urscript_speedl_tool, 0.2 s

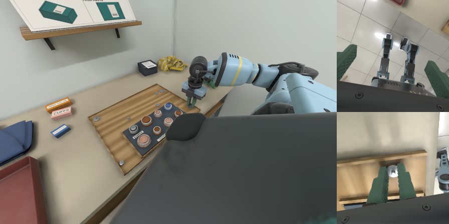R 123 408 460, -1 100 0, 76 1 -65, 16. L -240 115 -82, 0 100 0, 51 0 86, 110. Base. Head -60 45. Camera 435, 0 71 70, 100 0 0

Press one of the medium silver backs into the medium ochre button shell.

speedl(in_tool([-0.003, -0.003, 0.003, 0.00, 0.00, 0.00]), a=5) # right
rq_move(218) # right
speedl(in_tool([0.000, 0.000, 0.000, 0.00, 0.00, 0.00]), a=5) # left
rq_move(0) # left
set_base([0.000, 0.000, 0.00])
set_head([0.00, 0.00])
